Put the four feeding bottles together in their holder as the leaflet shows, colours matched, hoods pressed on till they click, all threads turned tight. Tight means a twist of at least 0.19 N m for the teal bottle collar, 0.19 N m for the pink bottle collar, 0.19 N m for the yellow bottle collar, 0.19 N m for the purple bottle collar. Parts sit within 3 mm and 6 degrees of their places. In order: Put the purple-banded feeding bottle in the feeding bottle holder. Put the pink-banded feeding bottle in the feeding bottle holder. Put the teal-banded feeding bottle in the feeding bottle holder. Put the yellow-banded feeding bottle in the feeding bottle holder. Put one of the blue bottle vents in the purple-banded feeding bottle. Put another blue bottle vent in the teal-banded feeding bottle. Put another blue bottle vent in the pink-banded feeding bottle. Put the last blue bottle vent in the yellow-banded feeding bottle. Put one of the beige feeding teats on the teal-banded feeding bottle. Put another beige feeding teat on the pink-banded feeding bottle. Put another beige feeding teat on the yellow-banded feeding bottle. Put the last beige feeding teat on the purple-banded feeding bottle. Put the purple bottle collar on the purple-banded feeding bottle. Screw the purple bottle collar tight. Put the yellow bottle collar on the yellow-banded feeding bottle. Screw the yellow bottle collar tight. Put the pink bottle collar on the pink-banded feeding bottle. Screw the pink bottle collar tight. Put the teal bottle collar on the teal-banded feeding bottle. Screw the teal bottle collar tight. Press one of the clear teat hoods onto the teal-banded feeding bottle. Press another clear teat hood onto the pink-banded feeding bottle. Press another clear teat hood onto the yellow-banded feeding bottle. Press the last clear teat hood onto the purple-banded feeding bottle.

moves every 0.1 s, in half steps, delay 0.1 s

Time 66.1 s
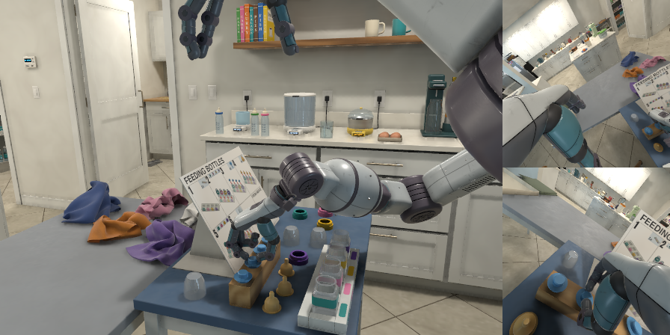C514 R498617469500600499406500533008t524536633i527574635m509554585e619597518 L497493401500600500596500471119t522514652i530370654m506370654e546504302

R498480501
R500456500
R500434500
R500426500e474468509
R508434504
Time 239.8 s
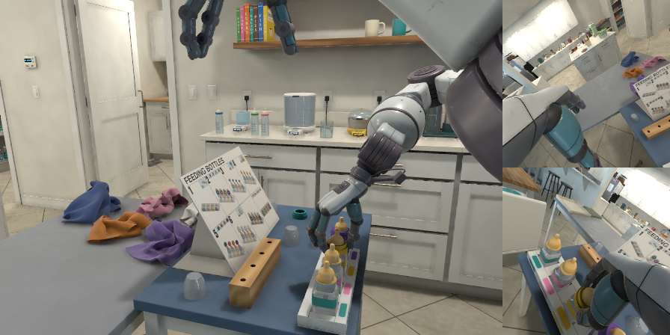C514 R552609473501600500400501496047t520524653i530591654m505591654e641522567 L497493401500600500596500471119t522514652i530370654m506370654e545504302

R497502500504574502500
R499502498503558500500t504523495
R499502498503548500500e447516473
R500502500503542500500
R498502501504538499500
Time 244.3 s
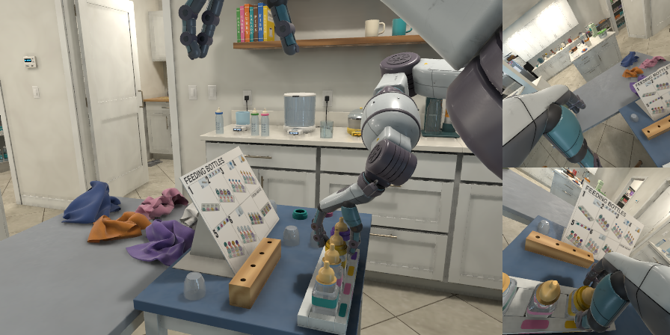C514 R551609473501600501424500565055t521520653i530595655m506596655e615509553 L497493401500600500596500471119t522514652i530370654m506370654e546503301

Rt500504500i500495500m500495500
Ri500495500m500495500
Rt500499500i500499500m499500500
R500500500500502500500t501508499i500495499m500498499
R498502501500516500500t501517497i500490498m500496498e485500491
R497502503500530500500t502523496i500486497m500493498
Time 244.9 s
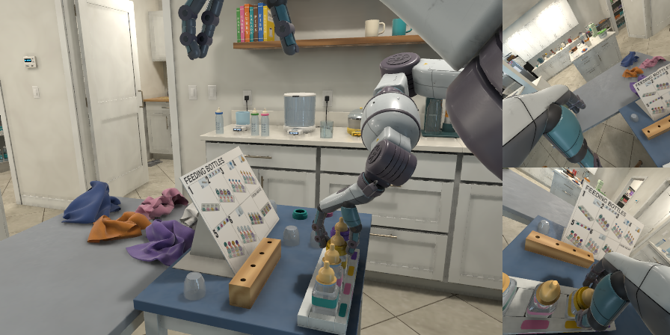C514 R551609473501600500427500568048t521523653i530591655m506592654e614510552 L497493401500600500596500471119t522514652i530370654m506370654e546503301

R497502503500538500500
R498500501500540500500t503522496i499485497m500491498e470512476
R498500501502540499500
R498500501502540499500t505522496
R500502503502540499500
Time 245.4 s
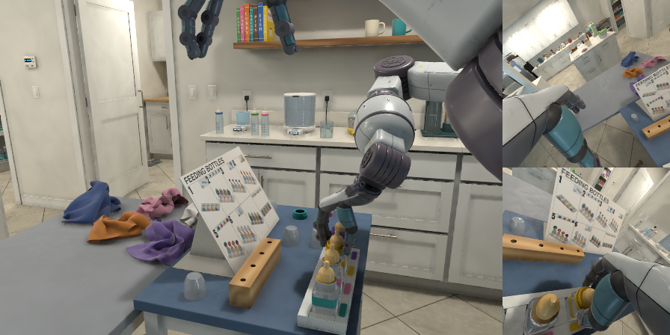C514 R551609474501600500454501589046t518524653i531590654m506591654e607513547 L497493401500600500596500471119t522514652i530370654m506370654e546503301

R500502503503538500500e474516477
R501500502503530500500
R501500502502522499500t509523496
R500500500500500500500
Rt512523496
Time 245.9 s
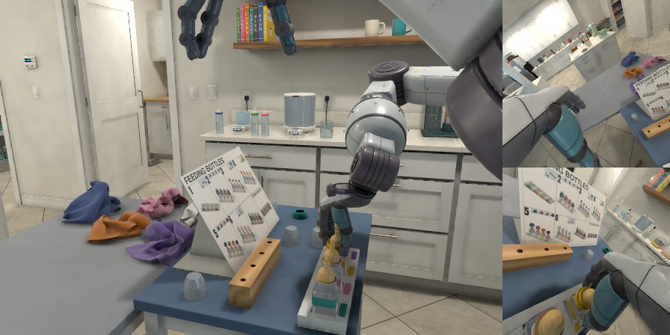C514 R551609474501600500473500596046t515524653i531589654m506592654e603516545 L496493401500600500596500471119t522514652i530370654m506370654e546503301

hold
hold
hold
Rt511522496i498488497m500492498
R501498502t505511499i499494499m500496499
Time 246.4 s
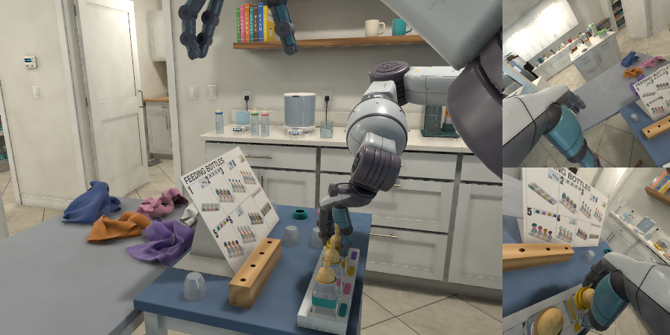C514 R551609474500600500468500595047t517523653i531590654m506591654e604515545 L497493401500600500596500471119t522514652i530370654m506370654e546503301

Rt500499500i501500500m501500500
Ri500501500m500501500
R500498500
Rt501500500i499501500m499501500
Rt501499500i500501500m500502500
Rt501495500i500506500m500505500
R500494500t503492500i499511500m500508500
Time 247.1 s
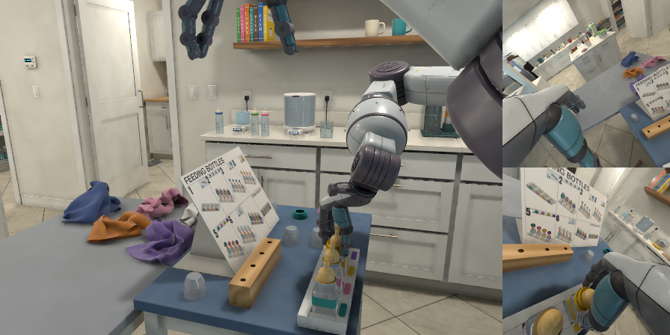C514 R551609474500600500469500595054t517520653i531593655m506595655e604515545 L497493401500600500596500471119t522514652i530370654m506370654e546503301

R500472500t503490500i499512500m500510500
R501448502t503492500i499509500m500509500e509466508
R502434509e516458510
R505436519e528460521
R511442548500498500500e553464537
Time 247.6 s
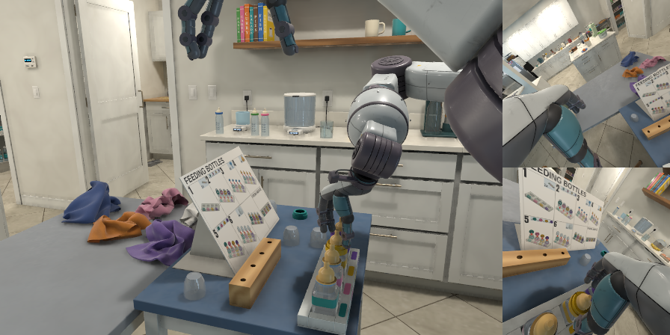C514 R551599475500600500469500595076t521510653i530606655m506606655e607508547 L497493401500600500596500471119t522514652i530370654m506370654e546503301

R519454580500494500500e584468558
R519462603500490500500e609476571
R523480613499484498500e623488572
R514490618500480500500e630496567
R511508618500478500500e628512558
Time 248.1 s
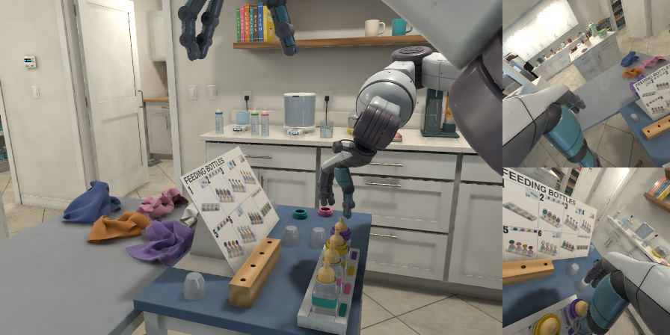C514 R555589497500600500461500592076t521509653i530606655m506606655e634503563 L497493401500600500596500471119t522514652i530370654m506370654e546503301

R502514617501478502500e622514548
R502524617501478502500e618522540
R498530615501478502500e609524532
R498536615498478501500e599526523
R497540613500478503500e592526518
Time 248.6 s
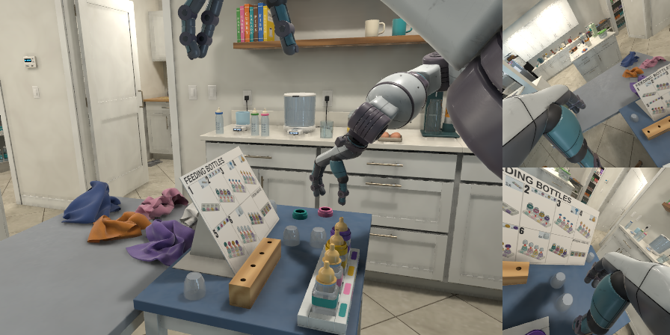C514 R556594527501600501444500583076t521509653i530606655m506606655e662508573 L497493401500600500596500471119t522514652i530370654m506370654e546503301

R500542614500478503500e585526513
R503546611500478503500e577524509
R506548611500480503500
R510546610500480503500
R517546610501478502500
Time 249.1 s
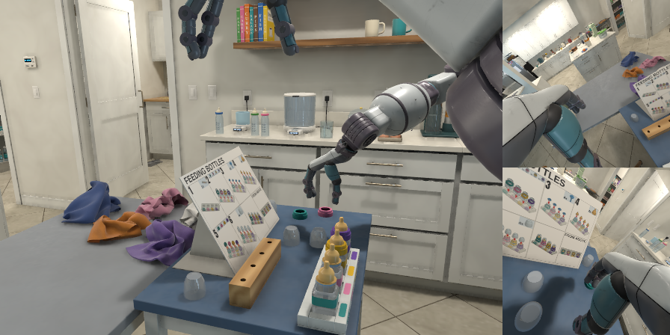C514 R556605555501600500429500571076t521509653i530606655m506606655e680514575 L497493401500600500596500471119t522514652i530370654m506370654e546503301

R526544608501478502500
R535544606500480503500
R539542595500486503500
R537542581500492503500
R526540551500496500500
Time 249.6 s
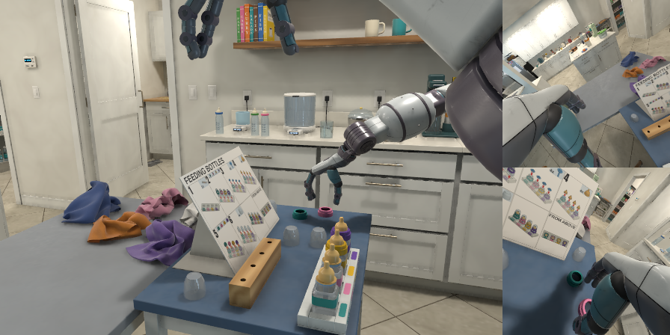C514 R564617582500600501418500558076t521509653i530606655m506606655e694519575 L497493401500600500596500471119t522514652i530370654m506370654e546503301

R514540527500498500500
R505524509
R501512504
hold
hold
